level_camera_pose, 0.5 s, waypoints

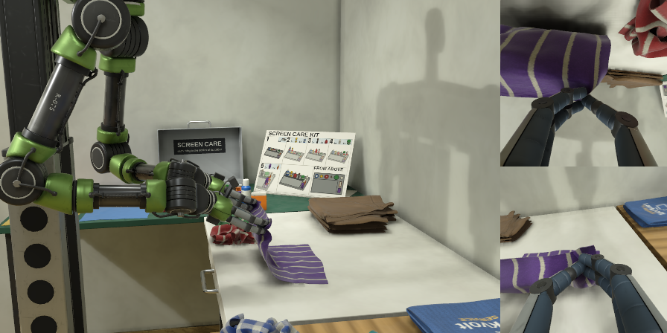R 19 378 1325, 88 46 12, 13 2 -99, 0, tips 0 -5 145, 12 2 146, -12 6 147. L -8 377 1556, 88 46 12, -13 0 99, 0, tips 0 5 145, 12 -4 145, -12 -6 146. Base. Camera 1326, 0 17 99, 100 2 0
R505595581588546512513502401000t500500500i500500500m500500500 L498594639588546512487500599000t500500500i500500500m500500500 B500500500

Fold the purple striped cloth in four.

R512598580576565510509505401000t500530479i500476485m500475485 L507598641576564510488499599000t500470479i500520488m500526485
